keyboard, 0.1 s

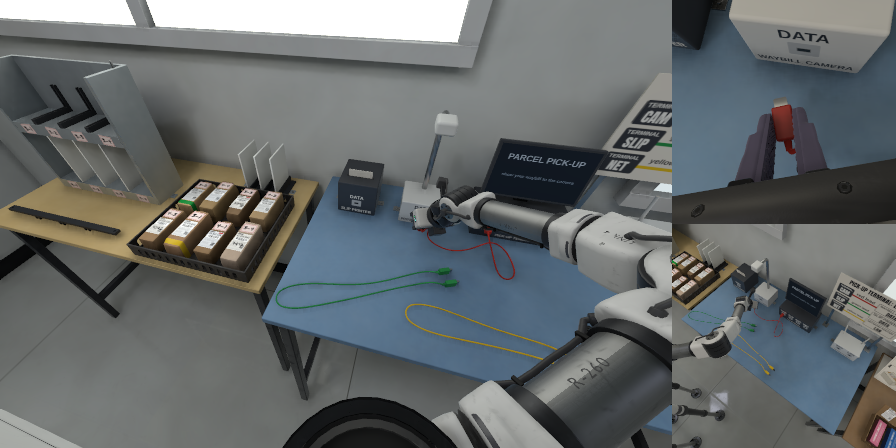R 249 556 571, -7 83 56, 99 0 12, 17. Base. Camera 626, 0 69 72, 100 0 0

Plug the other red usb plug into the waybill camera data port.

> d1 f1 w3 i1 e4 x9
